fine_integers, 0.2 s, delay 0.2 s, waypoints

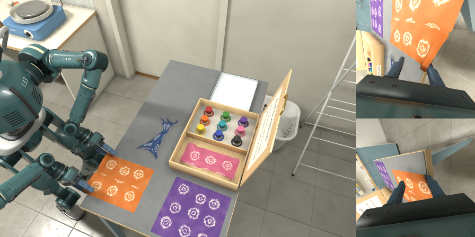R 450 -152 33, 71 1 -70, -70 -2 -71, 57. L 448 33 32, 72 2 -69, -69 -2 -72, 58. Base. Camera 1017 -402 1091, -27 55 -79, 92 38 -5
44992,-15206,3274,-17694,17332,-7326,5710,44784,3266,3164,-17697,17201,-7293,5774,0,0,0

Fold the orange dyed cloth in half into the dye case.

44209,-15164,2720,-17616,17353,-7194,2998,44012,3213,2700,-17708,17197,-7291,2958,-47,4,0
